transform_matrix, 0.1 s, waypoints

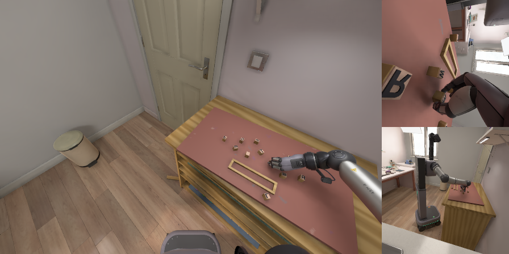R 409 -369 886, 60 18 -78, -29 96 0, 13, tips 12 22 105, 13 57 106, 6 36 60, -8 34 54. Base. Head 0 48. Camera 129 -3 1432, 67 0 -74, 0 -100 0
matrix: -0.742 -0.295 0.602 0.409 -0.231 0.956 0.183 -0.369 -0.630 -0.004 -0.777 0.886; gripper: 0.013; thumb: 0.012 0.022 0.105; index: 0.013 0.057 0.106; middle: 0.006 0.036 0.060; ring: -0.008 0.034 0.054
base: 0.000 0.000 0.000
head: 0.000 0.837

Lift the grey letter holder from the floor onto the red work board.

matrix: -0.741 -0.295 0.603 0.409 -0.232 0.955 0.183 -0.369 -0.630 -0.004 -0.777 0.896; gripper: 0.025; thumb: 0.012 0.013 0.105; index: 0.013 0.066 0.106; ring: -0.008 0.034 0.055
head: 0.000 0.844
